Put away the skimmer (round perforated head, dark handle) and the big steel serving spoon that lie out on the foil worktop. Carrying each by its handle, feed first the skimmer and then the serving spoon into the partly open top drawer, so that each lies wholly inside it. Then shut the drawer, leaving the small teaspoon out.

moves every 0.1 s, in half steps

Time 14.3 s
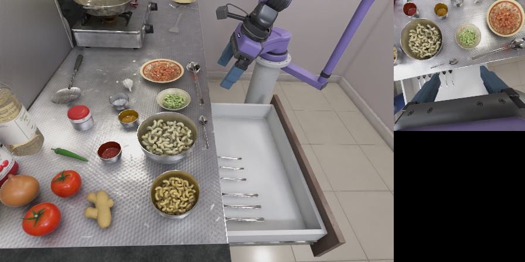C547 R526589387462592507498492600094e561508443

hold
R487500502500498503500
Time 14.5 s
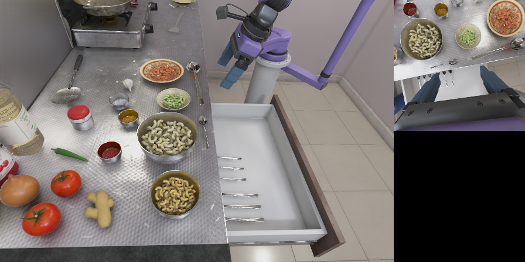C547 R526589387462592507498492600094e561508443

R471498506499496510500
R448498510500496518500
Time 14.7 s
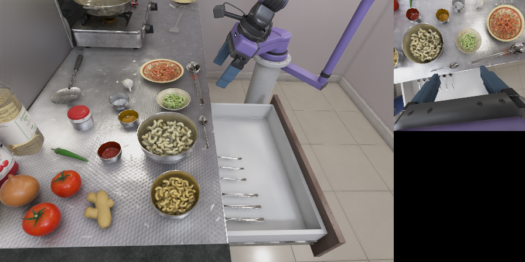C547 R521589388457590506497492600094e560508443

R424496513499492526500
R406494515500490530500
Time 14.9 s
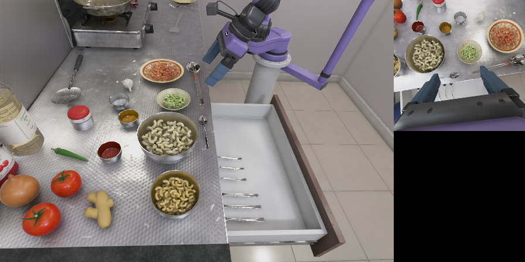C547 R512589389448585504494492600094e559508444

R395492519499490531500
R389492519498488530500
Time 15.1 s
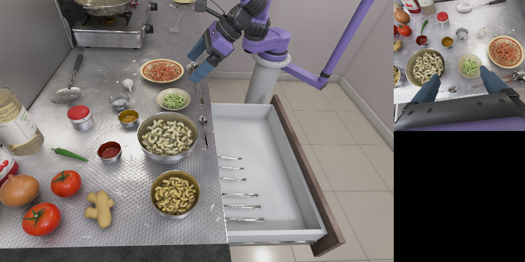C547 R500588391439579501491492599094e557508444

R389492519497488527500
R391494521499488523500
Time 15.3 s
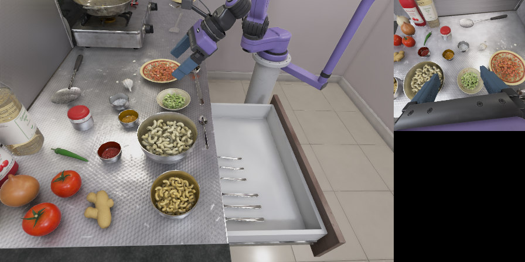C547 R488587393432573498487491599094e554509445

R391496523498486520500
R392498525497486516500
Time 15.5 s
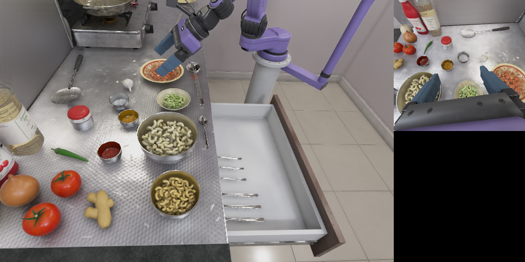C547 R476587396427568493482491598094e550510445

R394500523497486513500
R395502525496484510500
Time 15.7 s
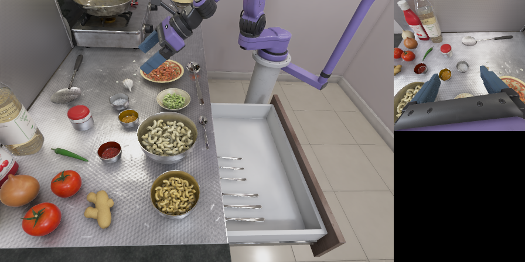C547 R464587398425565488477491597094e544511446

R397502526496484507500
R396504530495484506500
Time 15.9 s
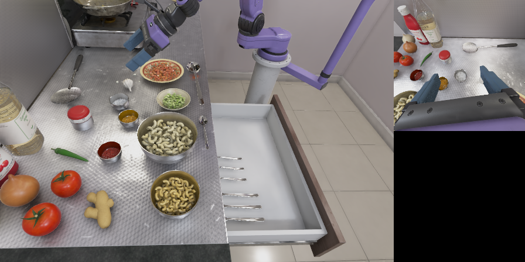C547 R453588401424563483472492596094e538512448

R397508532495484503500
R400512537496484502500
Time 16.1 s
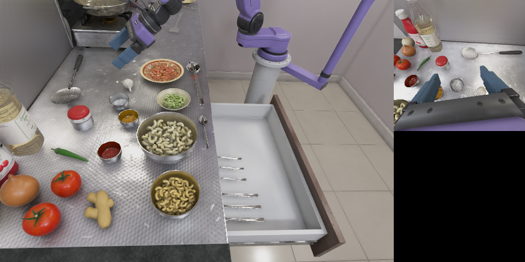C547 R442589404425562477466494594094e532515450

R402514538496484502500
R405518541496482502500
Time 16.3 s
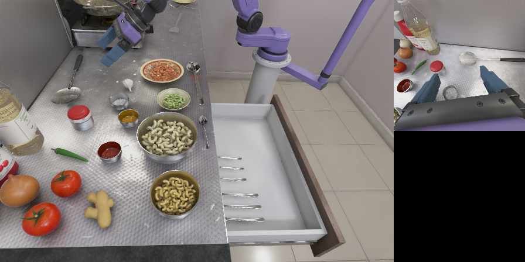C547 R431591409427562472460495591094e524518452

R406524542496482502500
R408528544496482502500
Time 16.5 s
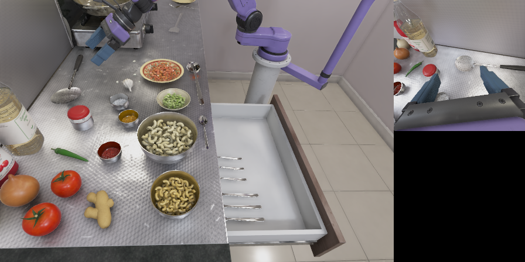C547 R421595413429561466454496589094e516522455

R410532544495480503500
R412534545493480505500
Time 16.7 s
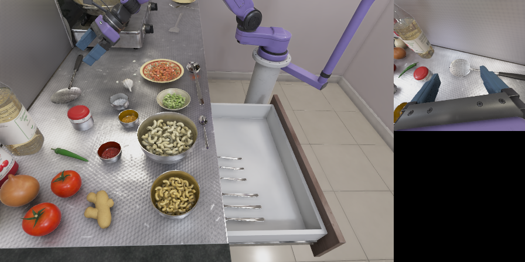C547 R412599418431560459447497585094e508529459

R410534544493482505500
R412536545492482506500
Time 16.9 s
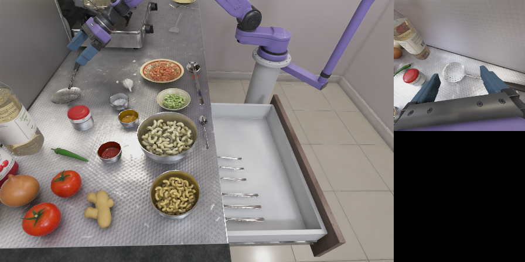C547 R402603423434558453441498581094e500536463

R416540546491482508500
R426546547491484508500
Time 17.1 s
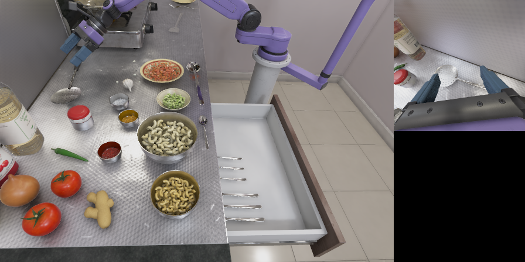C547 R393608428436555446436500577094e493547467

R439550545493486507500
R457552539495488506500
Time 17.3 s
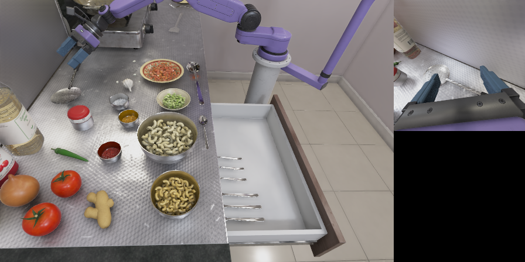C547 R387613433437552442432500573094e488559471

R476552527496492504500
R487546515497496503500
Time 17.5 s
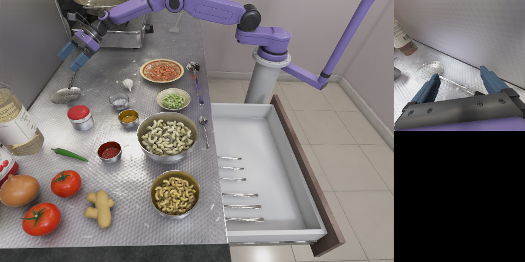C547 R385619436438551440430500571094e485569473

R493536505499498501500
R496522502
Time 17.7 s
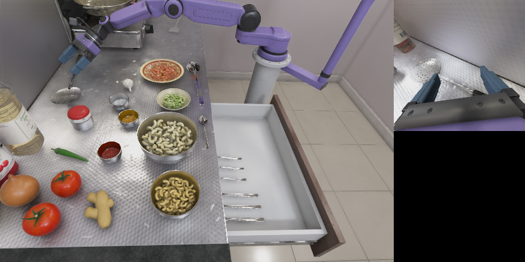C547 R385623436439550439429500571094e484574474

hold
R499502501
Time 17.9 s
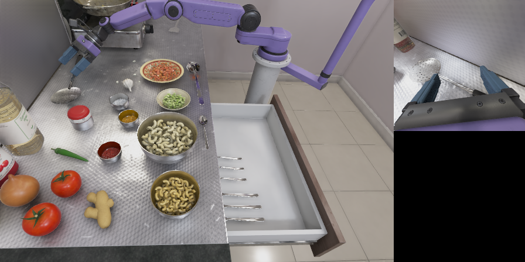C547 R385623436439550439429500571094e484575473

hold
hold
R500502500
